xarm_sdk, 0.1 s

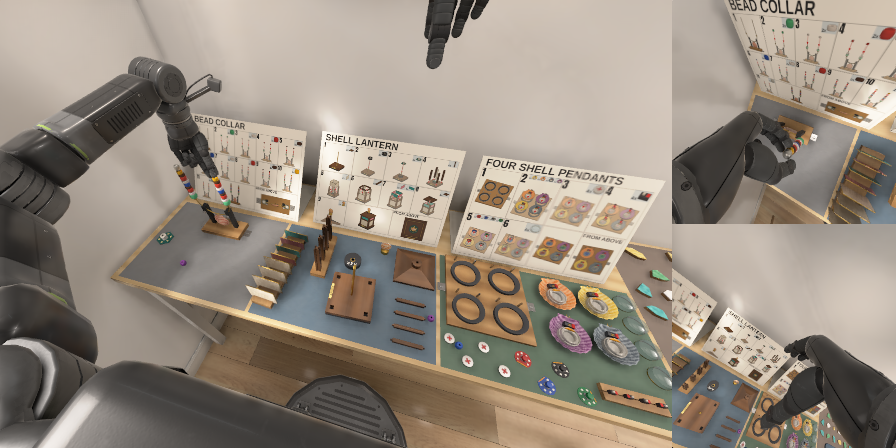R 437 0 578, 0 0 -100, 100 0 0, 96, tips 15 -12 123, 21 106 124, 4 106 125, -13 107 122, -28 104 102. L 495 471 254, -29 -41 -86, -50 -70 50, 17, tips 15 -30 125, 24 -62 125, 7 -63 125, -10 -40 66, -22 -39 59. Base. Head 15 49. Camera 72 23 658, 63 17 -76, 25 -97 0
right.set_servo_cartesian([437.5, -0.4, 578.5, -179.8, 0.2, 90.0])
right.set_gripper_position(850)
right.move_thumb(15.0, -12.1, 123.1)
right.move_index(21.1, 105.7, 124.2)
right.move_middle(4.0, 106.3, 125.3)
right.move_ring(-12.5, 106.7, 121.6)
right.move_little(-28.1, 104.4, 102.2)
left.set_servo_cartesian([494.9, 471.2, 253.7, 149.7, -0.2, -35.4])
left.set_gripper_position(155)
left.move_thumb(14.8, -30.4, 124.5)
left.move_index(24.2, -62.5, 125.1)
left.move_middle(6.6, -63.3, 124.9)
left.move_ring(-9.7, -39.9, 65.8)
left.move_little(-21.7, -39.5, 59.2)
base.move(0.0, 0.0, 0.0)
head.move(14.8, 49.1)

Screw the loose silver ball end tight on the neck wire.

right.set_servo_cartesian([437.6, -0.4, 578.5, -179.8, 0.2, 90.0])
right.move_thumb(14.9, -12.0, 123.1)
left.set_servo_cartesian([494.5, 471.6, 254.1, 149.6, -0.1, -5.9])
left.set_gripper_position(156)
left.move_thumb(14.7, -30.6, 123.7)
left.move_index(24.1, -62.5, 125.1)
left.move_middle(6.6, -63.4, 124.8)
left.move_ring(-9.8, -40.1, 65.4)
left.move_little(-21.7, -39.7, 58.6)
base.move(0.0, -0.2, 0.0)
head.move(14.7, 49.0)
